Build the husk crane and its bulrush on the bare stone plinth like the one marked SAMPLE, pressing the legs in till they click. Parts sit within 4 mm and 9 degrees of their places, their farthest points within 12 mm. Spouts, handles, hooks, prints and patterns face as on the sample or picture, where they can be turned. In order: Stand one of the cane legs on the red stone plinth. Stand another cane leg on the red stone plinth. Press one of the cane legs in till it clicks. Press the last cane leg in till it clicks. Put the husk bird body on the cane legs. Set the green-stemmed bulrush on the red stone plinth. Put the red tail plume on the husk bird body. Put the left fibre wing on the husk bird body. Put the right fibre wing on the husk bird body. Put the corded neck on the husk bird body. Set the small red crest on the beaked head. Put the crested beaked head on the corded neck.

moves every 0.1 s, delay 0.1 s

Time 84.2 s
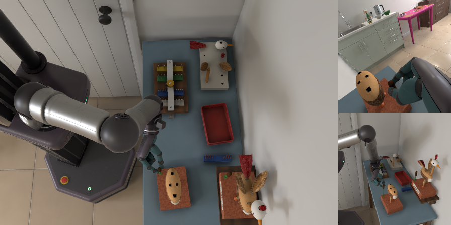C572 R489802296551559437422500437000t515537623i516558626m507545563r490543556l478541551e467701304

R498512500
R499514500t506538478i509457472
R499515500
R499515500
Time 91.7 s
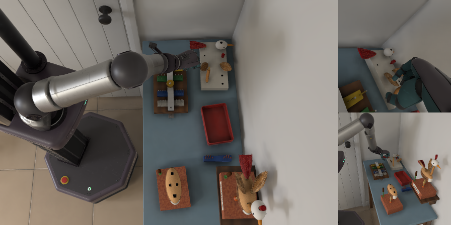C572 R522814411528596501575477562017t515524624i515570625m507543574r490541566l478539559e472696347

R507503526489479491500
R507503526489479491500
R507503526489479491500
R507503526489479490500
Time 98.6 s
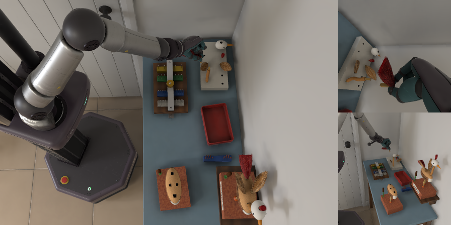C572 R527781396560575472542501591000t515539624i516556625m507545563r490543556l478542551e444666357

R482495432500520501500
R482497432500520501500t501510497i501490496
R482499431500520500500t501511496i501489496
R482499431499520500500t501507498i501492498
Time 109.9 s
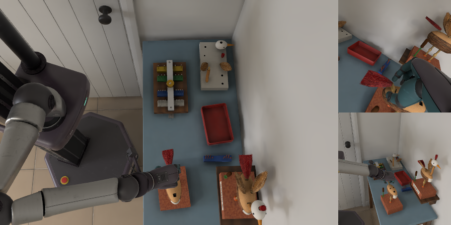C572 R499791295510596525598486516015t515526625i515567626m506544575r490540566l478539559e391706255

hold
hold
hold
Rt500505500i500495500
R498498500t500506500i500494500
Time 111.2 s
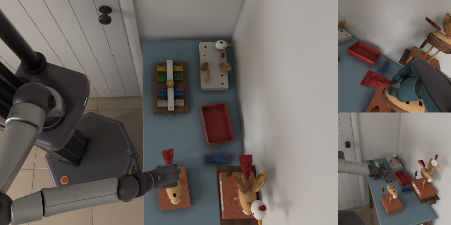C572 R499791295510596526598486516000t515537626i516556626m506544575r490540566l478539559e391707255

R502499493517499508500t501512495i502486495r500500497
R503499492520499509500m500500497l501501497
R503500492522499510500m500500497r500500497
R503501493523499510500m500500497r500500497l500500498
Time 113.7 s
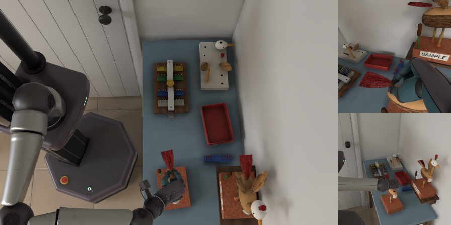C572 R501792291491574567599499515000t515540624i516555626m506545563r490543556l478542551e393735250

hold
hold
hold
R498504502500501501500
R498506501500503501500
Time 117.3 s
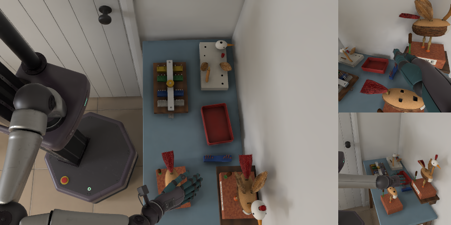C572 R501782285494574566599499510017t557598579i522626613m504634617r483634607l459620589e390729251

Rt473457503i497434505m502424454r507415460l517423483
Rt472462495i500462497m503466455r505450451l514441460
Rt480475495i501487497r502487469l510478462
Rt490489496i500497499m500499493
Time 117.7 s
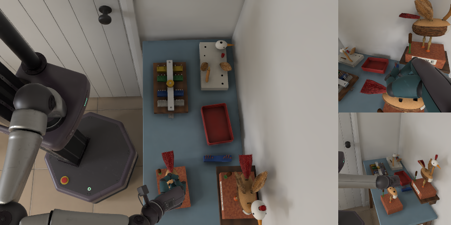C572 R501782285494574566599499510000t530552585i517549625m506544578r490540575l476539570e390729251

Rt495497497m500500497r500500494l501500495
R499499503497502498500t499499498
R498499505492505496500t499499498
R497499508486508493500
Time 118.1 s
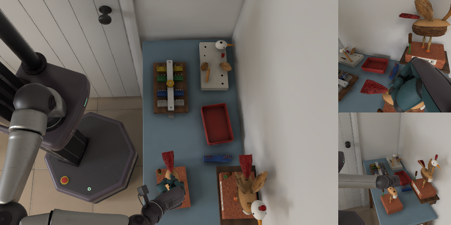C572 R501782285495575566600498510000t523544583i517547624m506544574r490540567l477539560e389728251

R496499509483510491500t499500498
R496499510481510490500t499501498
R496499510481510490500t499501499
R496499511481510490500t499501499
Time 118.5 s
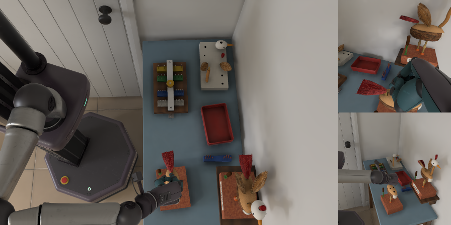C572 R500783287508586551599490500000t522544581i517547624m506544574r490540566l478539560e384717253

R496499511482510490500
R496500512482510490500
R496500513482510490500e547403545
R496500513482510490500e565402559
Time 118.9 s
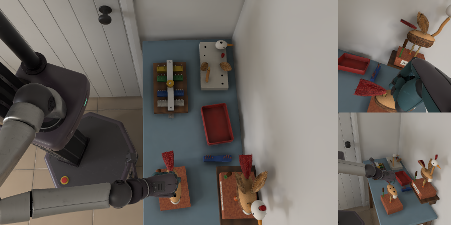C572 R500783290523592531597479492000t521544580i517547624m506544574r490540566l478539560e389694261

R497499511482510490500
R497502507484509491500
R498507503487507493500
R497510500492505496500
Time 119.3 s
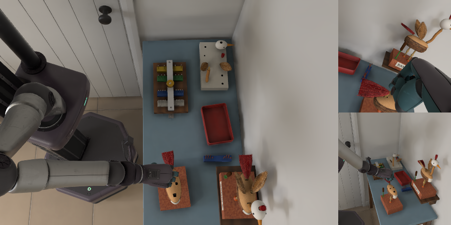C572 R500784293534593511594467488000t521544580i517547624m506544574r490540566l478539560e409672278

hold
hold
R499501500
R499500501499500500500
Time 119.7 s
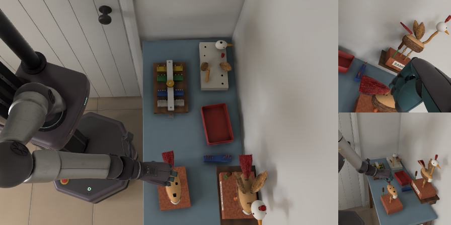C572 R499787292537593505592464486000t521544580i517547624m506544574r490540566l478539560e413672279

hold
hold
hold
R499501500
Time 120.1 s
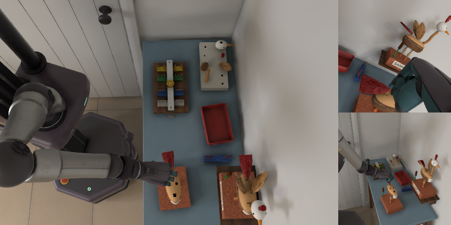C572 R499787292537593504592464487000t521544580i517547624m506544574r490540566l478539560e413672279

R500502499
R500504499
R500506499
R499509500
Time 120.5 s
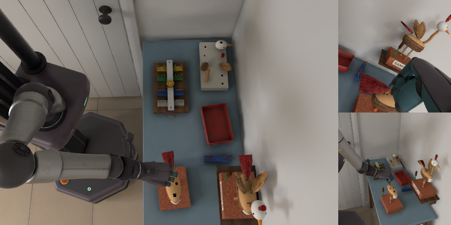C572 R500788292537593504592464487000t521544580i517547624m506544574r490540566l478539560e414673278

R499512501
R499514502
R499514502
R499513502
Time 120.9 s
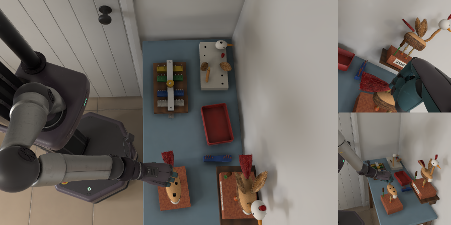C572 R500791292537593504592464487000t521544580i517547624m506544574r490540566l478539560e416676276

Ri500502501
hold
hold
hold
R499506501
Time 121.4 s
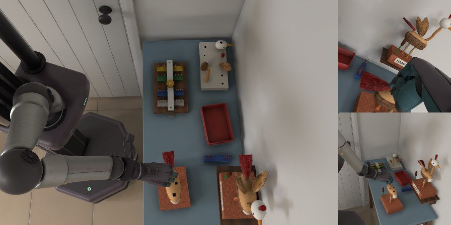C572 R500792292538593504592463487000t521544580i517548625m506544574r490540566l478539560e417677276

R499507501
R499508501
hold
R499508501501500501500i499500500
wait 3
R497498502
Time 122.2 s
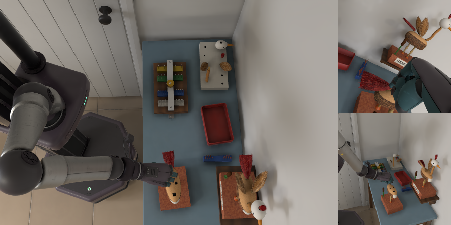C572 R500792292538592504592463487000t521544580i517548625m506544574r490540566l478539560e417678275

R494488503
R489477506i500499500
R485469509
R486474507
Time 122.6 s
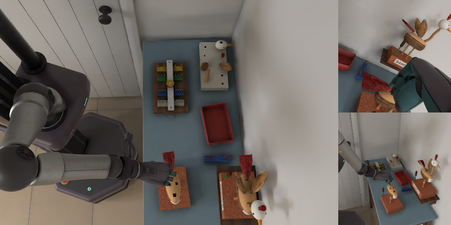C572 R497787293537593505592464486000t521544580i517548625m506544574r490540566l478539560e412672279

hold
hold
hold
hold
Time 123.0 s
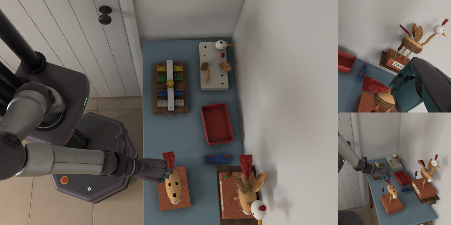C572 R495784294537593505592464486000t521544580i517548624m506544574r490540566l478539560e410669282

hold
R498499501i500501500
Rt499500508i499509502
Rt498491529i498528504
Rt495467543i497545502l501500500
Rt495449533i499547497
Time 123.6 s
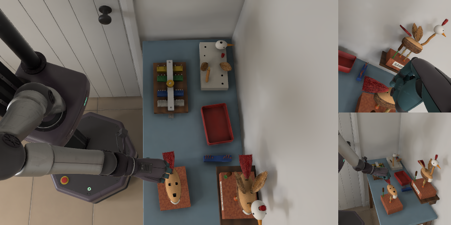C572 R495783294537593505592464486000t520541599i516566628m506544574r490540566l478539560e409669282

Rt496455515i500531495
Rt499472500
hold
hold
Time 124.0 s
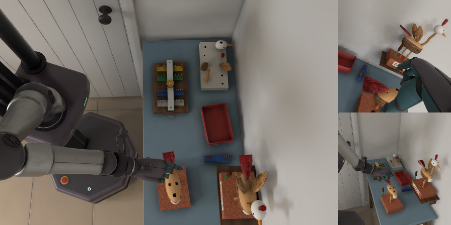C572 R495783294537593505592464486069t515491624i515605624m506544574r490540566l478538560e409669282

hold
hold
hold
R503499511503507500500t499516502i500484502
R507499522507514501500t499517502i500482502
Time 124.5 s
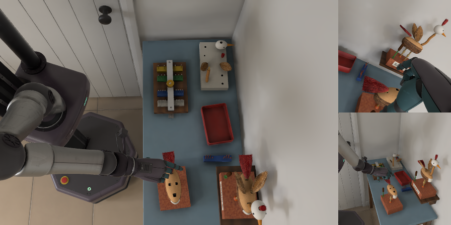C572 R495783295537593505592464485066t515491624i515602625m506544574r490540566l478538560e410668283

R510500532510520501500t499515501i500485501
R510500535511522502500t500510500i500489500
R509500535511523502500t500510500i500489500
R509499535510523502500t500512500i500489500
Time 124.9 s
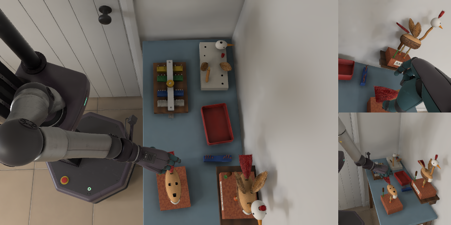C572 R499783305537593508587469461038t515509625i515582626m506544574r490540566l478538560e422665292

R509499535510523502500t500510500i500488500
R509500535511523502500t500509500i500487500
R509500535511523502500t500509500i500494500
R509500534511523502500t500510500i500494500
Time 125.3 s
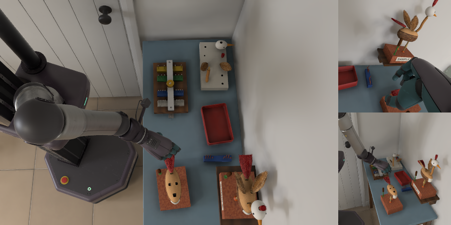C572 R502783317537592509574477437019t515522625i515568626m506544574r490540566l478538560e432664303

R508500535511523502500t501503499i501493499r500501499l501501499e522502523
R509499535511522502500t500504499i500497499r500501500
R508500535511522502500t500504499i500496499
R509500535512522502500t500509498i500494498m500500498r500500498l500500498
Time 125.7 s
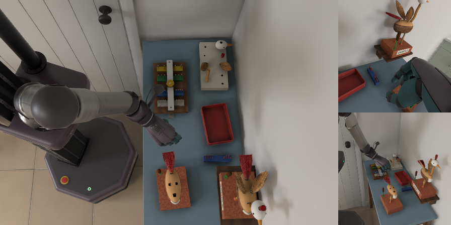C572 R506783328538592511557487419011t515528624i516563625m506544574r490541566l479539559e439665310

R509500535512523502500t500499500i499500500m499500500r500499500l500499500
R509500535512523502500t500503499i500497499m500500499r500500499l500500499
R509500535511523502500t500497501i499505501m500500501r500500501l500500501
R508500535511523502500
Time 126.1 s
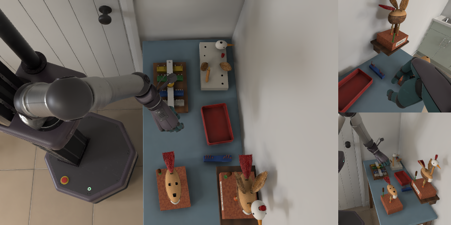C572 R509783339539591513534499406006t515531623i516560624m506544573r490540565l479539558e445668315

R509500535511523502500m500500501
R508500535512522502500
R509499534512522502500
R509499534512522502500
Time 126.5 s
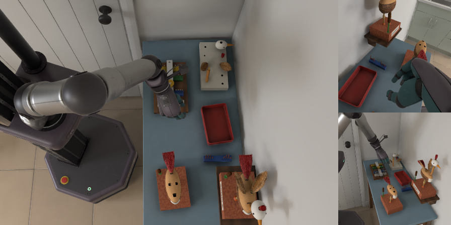C572 R512784351541590515510512401010t515529624i515564625m506544574r490540566l479539559e452672320

R509499534511522502500
R509500535511522502500
R509500535511522502500
R509500534511523502500
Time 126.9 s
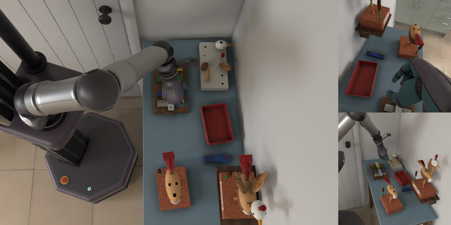C572 R515784362542589516485524404010t515529624i515564625m506544574r490540566l479539559e458677324

R509499535511523502500
R509499535512522501500
R509500535512522501500
R509502534512522501500
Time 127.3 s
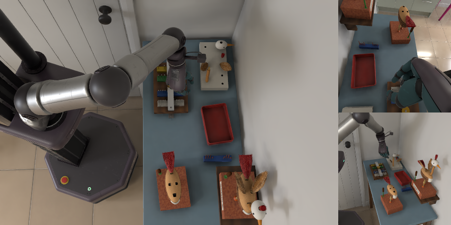C572 R519784374545588516461535415010t515529624i515564625m506544574r490540566l479539559e464683328

R509506534511522502500
R510510534511522502500
R510516535511522502500
R509521535512523501500
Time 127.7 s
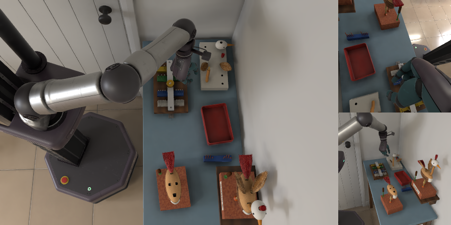C572 R522787385546587515441543432010t515529624i515564625m506544574r490540566l479539559e469690334

R509526535512523501500
R509530535512523501500
R509534534511522501500
R509536534511522502500
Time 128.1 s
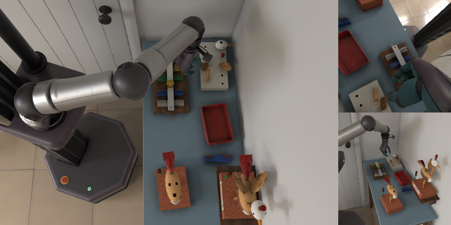C572 R526796396549586514425549455010t515529624i515564625m506544574r490540566l479539559e474700340

R509537534511522502500
R509537534512522501500
R509537534512522501500
R510537533511521501500
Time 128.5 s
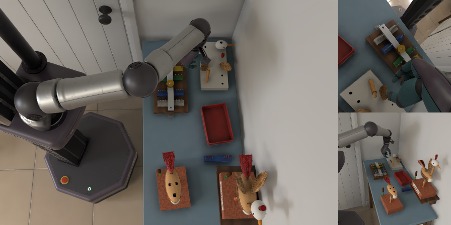C572 R529808407550586512416552481010t515529624i515564625m506544574r490540566l479539559e478712346

R513538528509517501500
R515538521506512500500
R512528512504507500500
hold
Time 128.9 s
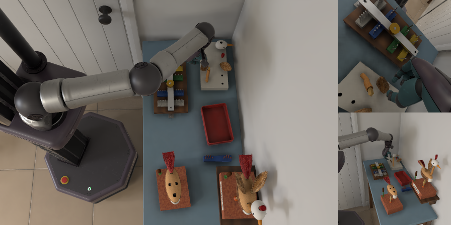C572 R534820415551586511414551499010t515529624i515564625m506544574r490540566l479539559e480725352

hold
hold
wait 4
R498498498
hold
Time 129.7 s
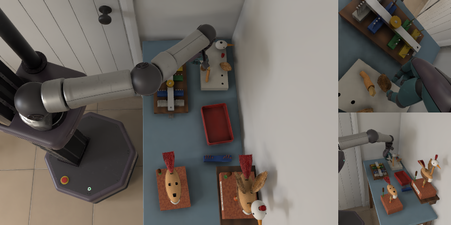C572 R534821416551585511414551500010t515529624i515564625m506544574r490540566l479539559e480726352

hold
R499499499
hold
hold
R503506500
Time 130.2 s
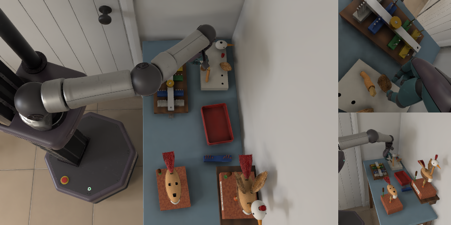C572 R534821416551585511414551500010t515529624i515564625m506544574r490540566l479539559e480726352

R507513501501501501500
R509517502
R509516502
hold
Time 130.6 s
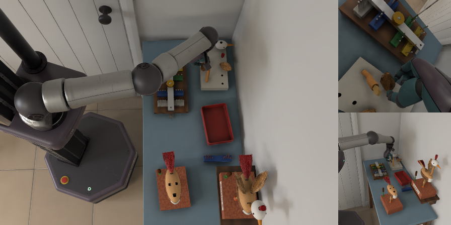C572 R537826416550586511414550502010t515529624i515564625m506544574r490540566l479539559e480732355

hold
R500500499
hold
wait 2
R499500500t500505500i500497500
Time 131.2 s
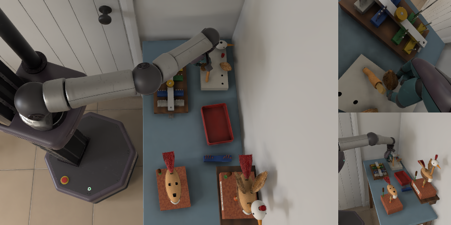C572 R538827416550586511414550502010t515529624i515564625m506544574r490540566l479539559e480733356

hold
Ri500496500
Rt500504500i500496500
Rt500504500i500496500
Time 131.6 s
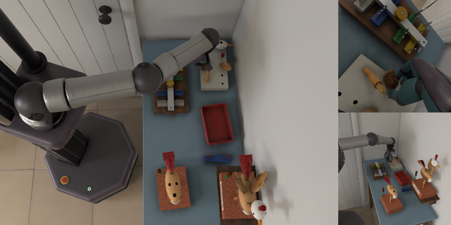C572 R538827417550586511414550502003t515534624i516560625m506544574r490540566l479539559e480734356

Ri501496500
Rt500504500i501496500
Rt500502499i500497499
Rt501507497i501494497m500500498r500500498l500500499
Rt501511496i501490496m500500497r500500497l501500497
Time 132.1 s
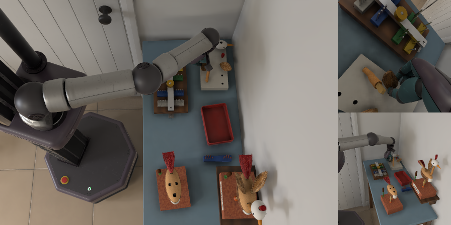C572 R538827417550586511414550502000t515536624i516558625m506544574r490540566l479539559e480734356

Rm500500497
Rm500500497r500500497l501501497
R499496499m500500497r500500497
R499494499m500500497l500500498
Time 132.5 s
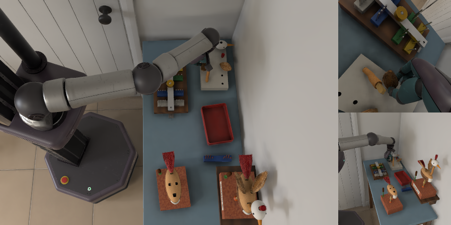C572 R538828417550586511414550502000t515537624i516557625m506544570r490540562l479540556e480734356

R499489499m500500497r500500497l500500498
R499486499
R499481499m500500497r500501497l500501498
R499478499
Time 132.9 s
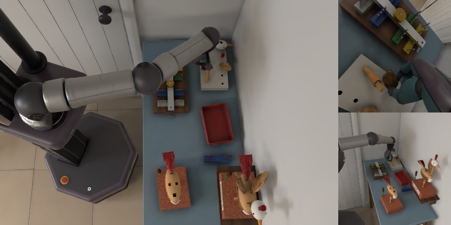C572 R538825416550586511414550502000t515537624i516557625m506544567r490540559l479540553e480731355

R498472499m500500497l500501498
R498468497500499499500m500500497r499501499
R497465495499494495500
R496466491498488491500
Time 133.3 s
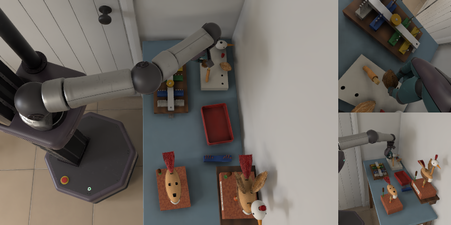C572 R538816416551585512414551501000t515537624i516557625m507544564r490541557l478541551e480724352

R495466488497484488500m500501499r500501499l500501499
R495466485497482486500
R494465484497481486500
R493463482497480485500
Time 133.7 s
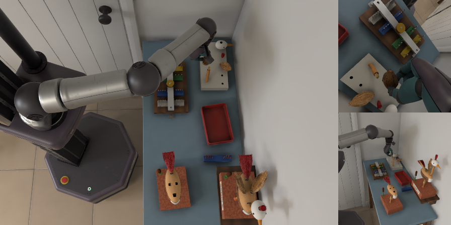C572 R537805413559579519422561486000t515537624i516557625m507545562r490542556l478542551e478711345

R493462480498481485500
R493461479498481484500
R493460478499481484500
R493460478499482483500
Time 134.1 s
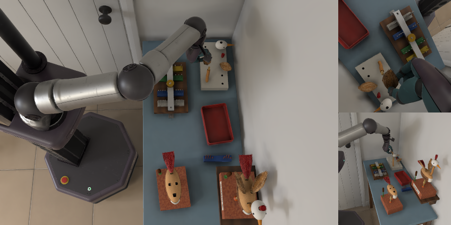C572 R536793407566568530439573469000t515537624i516557625m507545562r490542556l478542551e473697336

R493460478499482483500
R492460478499483483500
R492461477499482483500
R493463475498483482500
